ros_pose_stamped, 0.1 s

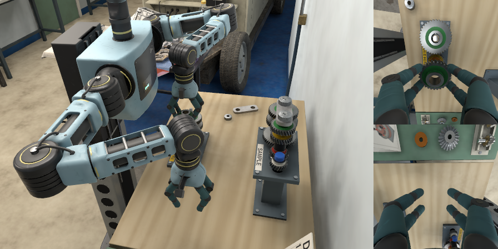R 320 -385 168, 0 0 -100, -100 5 0, 43, tips 19 -30 131, 19 29 131, -19 30 131, -19 -30 131. L 241 -37 191, 0 0 -100, 100 -5 0, 42, tips 19 27 130, 19 -31 131, -19 -31 131, -19 28 131. Base. Camera 450 -926 828, -18 78 -60, 98 19 -5
right_pose: {position: {x: 0.3195, y: -0.3847, z: 0.1675}, orientation: {x: -0.690, y: 0.723, z: 0.001, w: 0.002}}
right_gripper: {position: 0.0431}
right_thumb: {thumb_x: 0.0186, thumb_y: -0.0298, thumb_z: 0.1311}
right_index: {index_x: 0.0186, index_y: 0.0295, index_z: 0.1308}
right_middle: {middle_x: -0.0186, middle_y: 0.0298, middle_z: 0.1306}
right_ring: {ring_x: -0.0186, ring_y: -0.0304, ring_z: 0.1307}
left_pose: {position: {x: 0.2412, y: -0.0366, z: 0.1911}, orientation: {x: -0.723, y: -0.691, z: 0.000, w: 0.001}}
left_gripper: {position: 0.0420}
left_thumb: {thumb_x: 0.0191, thumb_y: 0.0274, thumb_z: 0.1297}
left_index: {index_x: 0.0186, index_y: -0.0308, index_z: 0.1309}
left_middle: {middle_x: -0.0186, middle_y: -0.0307, middle_z: 0.1308}
left_ring: {ring_x: -0.0186, ring_y: 0.0277, ring_z: 0.1306}
base: {forward: 0.0000, left: 0.0000, turn_left: 0.000}

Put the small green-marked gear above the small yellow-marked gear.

right_pose: {position: {x: 0.3196, y: -0.3846, z: 0.1675}, orientation: {x: -0.690, y: 0.723, z: 0.001, w: 0.002}}
right_thumb: {thumb_x: 0.0186, thumb_y: -0.0300, thumb_z: 0.1311}
right_index: {index_x: 0.0186, index_y: 0.0298, index_z: 0.1309}
right_middle: {middle_x: -0.0186, middle_y: 0.0296, middle_z: 0.1307}
right_ring: {ring_x: -0.0186, ring_y: -0.0309, ring_z: 0.1312}
left_pose: {position: {x: 0.2420, y: -0.0358, z: 0.1750}, orientation: {x: -0.723, y: -0.691, z: 0.000, w: 0.001}}
left_gripper: {position: 0.0275}
left_thumb: {thumb_x: 0.0181, thumb_y: -0.0016, thumb_z: 0.1187}
left_index: {index_x: 0.0196, index_y: 0.0151, index_z: 0.1069}
left_middle: {middle_x: -0.0176, middle_y: 0.0152, middle_z: 0.1069}
left_ring: {ring_x: -0.0176, ring_y: -0.0164, ring_z: 0.1066}
base: {forward: -0.0001, left: 0.0000, turn_left: 0.000}
